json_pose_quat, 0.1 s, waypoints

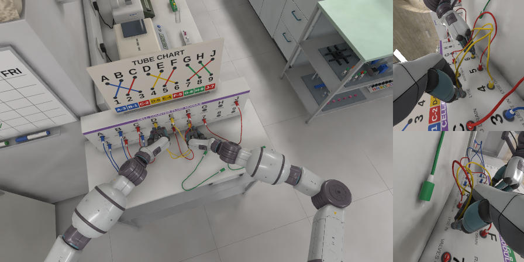R 935 -79 947, 94 4 -34, -2 100 6, 0, tips 21 46 155, 25 66 156, 9 55 79. L 935 85 1044, 94 -2 -35, 0 100 -6, 0, tips 22 -49 153, 24 -71 155, 9 -55 84. Base. Camera 427 47 2002, 42 -13 -90, -29 -96 0
{"right": {"position": [0.935, -0.079, 0.947], "rotation": [0.576, 0.008, 0.817, 0.030], "gripper": 0.000, "thumb": [0.021, 0.046, 0.155], "index": [0.025, 0.066, 0.156], "middle": [0.009, 0.055, 0.079]}, "left": {"position": [0.935, 0.085, 1.044], "rotation": [0.570, -0.017, 0.821, -0.027], "gripper": 0.000, "thumb": [0.022, -0.049, 0.153], "index": [0.024, -0.071, 0.155], "middle": [0.009, -0.055, 0.084]}, "base": [0.000, 0.000, 0.000]}

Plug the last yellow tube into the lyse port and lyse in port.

{"right": {"position": [0.952, -0.080, 0.939], "rotation": [0.572, 0.010, 0.820, 0.028], "thumb": [0.022, 0.062, 0.150], "index": [0.027, 0.052, 0.151]}, "left": {"position": [0.952, 0.088, 1.036], "rotation": [0.566, -0.016, 0.824, -0.026], "thumb": [0.021, -0.055, 0.152], "index": [0.025, -0.064, 0.154]}}
